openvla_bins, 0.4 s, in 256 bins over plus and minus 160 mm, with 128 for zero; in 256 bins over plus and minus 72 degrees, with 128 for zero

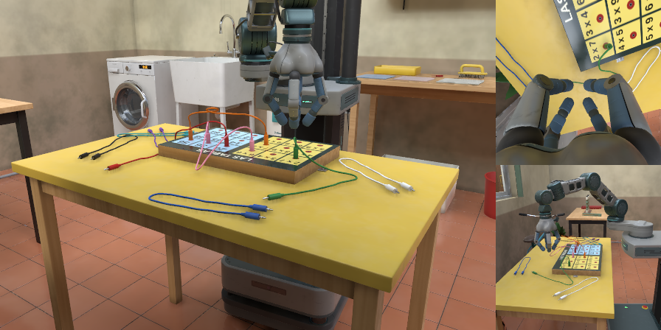R 103 -103 932, 1 95 32, 99 4 -16, 32, tips 0 -26 157, 26 0 157, 0 25 158, -26 0 157. Base. Camera 349, -1 -95 -31

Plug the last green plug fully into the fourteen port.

125 173 104 127 74 110 51 128 128 128 128 128 128 128 128 128 128 128 128 128 128 128
